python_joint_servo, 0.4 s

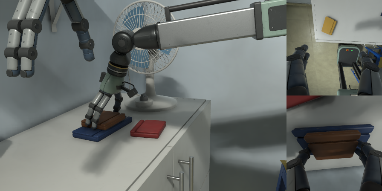R joints -11 83 219 -4 -63 -74, 757 -49 842, 35 1 -94, 7 100 3, 111, tips 0 -66 146, 12 62 147, -12 62 147. L joints 19 107 157 0 -107 71, 573 349 1076, 0 0 -100, 0 -100 0, 126, tips 0 75 145, 12 -74 147, -12 -74 147. Torso joints 643. Camera 284 690 1122, 40 -88 -24, -91 -41 -3
right.servo_j([-0.189, 1.444, 0.219, -0.065, -1.095, -1.291])
right.gripper.move(0.111)
right.move_thumb(0.000, -0.066, 0.146)
right.move_index(0.012, 0.062, 0.147)
right.move_middle(-0.012, 0.062, 0.147)
left.servo_j([0.329, 1.865, 0.157, 0.000, -1.865, 1.241])
left.gripper.move(0.126)
left.move_thumb(0.000, 0.075, 0.145)
left.move_index(0.012, -0.074, 0.147)
left.move_middle(-0.012, -0.074, 0.147)
torso.move(0.643)

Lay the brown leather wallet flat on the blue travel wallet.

right.gripper.move(0.126)
right.move_thumb(0.000, -0.076, 0.146)
right.move_index(0.012, 0.073, 0.147)
right.move_middle(-0.012, 0.073, 0.147)
